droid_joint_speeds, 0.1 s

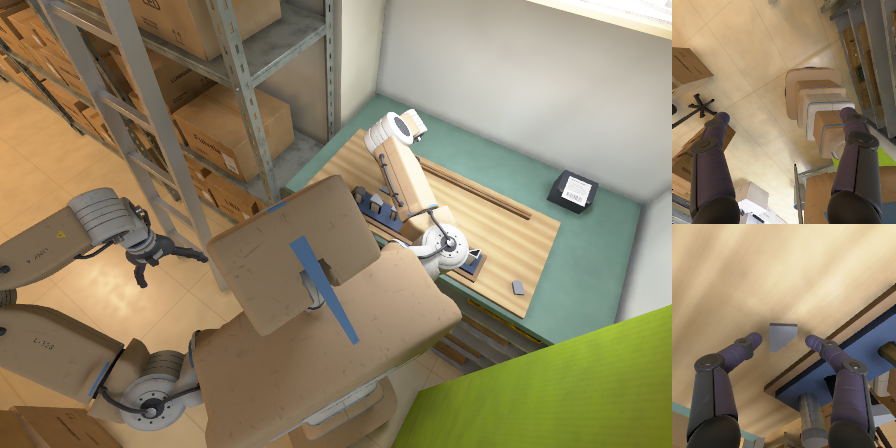R joints 104 5 129 75 54 23 28, 431 -471 49, 0 1 -100, -94 35 0, 51, tips 0 -34 146, 0 33 146. L joints 132 39 -104 123 -84 34 -99, 318 259 255, 0 0 -100, 0 -100 0, 126, tips 0 75 146, 0 -74 147. Torso joints 543. Base. Camera -142 41 979, 47 -24 -85, -45 -89 0

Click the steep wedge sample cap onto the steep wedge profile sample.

[-0.11, 0.03, 0.07, -0.12, -0.05, -0.03, 0.05, 0.59, 0.000, 0.000, 0.000, 0.000, 0.000, 0.000, 0.00, 0.00, 0.00, 0.00, 0.00, 0.00, 0.00, 0.00, 0.000, 0.000, 0.000, 0.000, 0.000, 0.000, 0.000, 0.000, 0.000, 0.00]
